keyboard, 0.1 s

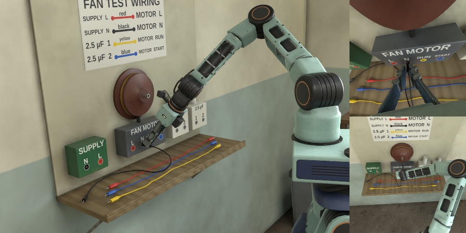R -119 479 1459, -57 76 32, 50 1 87, 12. Camera 588, -1 26 97, 100 5 0

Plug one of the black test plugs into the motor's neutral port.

> a2 w1 x12
